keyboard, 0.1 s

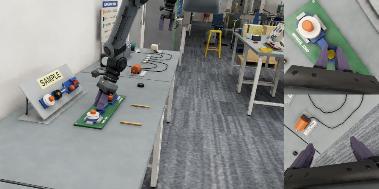R 179 202 1983, -9 100 0, 71 6 70, 94. L -166 467 1136, -35 91 -21, -53 -1 85, 22. Base. Camera 508, 2 33 94, 100 -6 0

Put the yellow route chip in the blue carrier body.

L> r1 x22
